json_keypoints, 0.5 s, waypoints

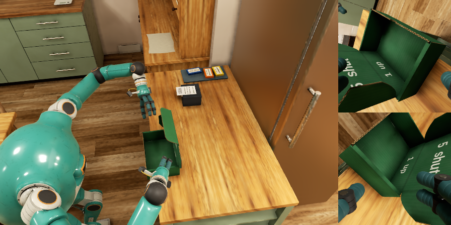R 513 -116 1011, 13 77 -62, 55 46 70, 60, tips 0 -44 146, 12 33 147, -12 33 147. L 484 200 1014, 10 -75 -66, -33 60 -73, 109, tips 0 64 145, 12 -63 146, -12 -63 146. Base. Camera 491 -683 1898, 8 70 -71, 99 -14 -3
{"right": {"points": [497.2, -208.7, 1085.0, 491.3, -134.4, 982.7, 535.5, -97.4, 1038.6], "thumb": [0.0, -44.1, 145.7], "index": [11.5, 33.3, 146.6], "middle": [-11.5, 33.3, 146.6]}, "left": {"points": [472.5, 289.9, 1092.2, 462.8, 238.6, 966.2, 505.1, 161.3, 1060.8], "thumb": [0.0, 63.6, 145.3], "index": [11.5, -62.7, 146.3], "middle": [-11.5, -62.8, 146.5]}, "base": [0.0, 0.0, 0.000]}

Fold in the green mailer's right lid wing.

{"right": {"points": [562.5, -289.2, 1066.5, 537.3, -191.0, 995.8, 595.8, -186.1, 1006.9], "thumb": [0.0, -31.7, 145.7], "index": [11.5, 26.2, 146.1], "middle": [-11.5, 26.2, 146.2]}, "left": {"points": [442.9, 163.0, 1070.7, 478.0, 136.2, 941.7, 516.8, 54.6, 1034.0], "thumb": [0.0, 63.9, 145.0], "index": [11.5, -62.1, 146.4], "middle": [-11.5, -62.2, 146.6]}, "base": [0.2, 0.0, 0.000]}
